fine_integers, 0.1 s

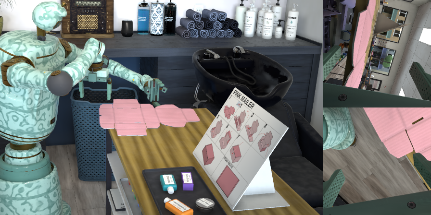R 410 -125 134, 0 6 -100, 100 2 0, 110. L 636 240 43, 55 -83 -6, 3 -5 100, 110. Base. Camera 996 -1985 741, -15 94 -32, 98 17 4
40989,-12523,13379,-21688,-22178,-665,10973,63566,24033,4319,15776,4739,4436,11000,0,0,0

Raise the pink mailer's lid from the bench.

41041,-12563,13335,-21687,-22171,-667,10973,65979,20417,4353,15779,4742,4422,11000,-1,-16,-1
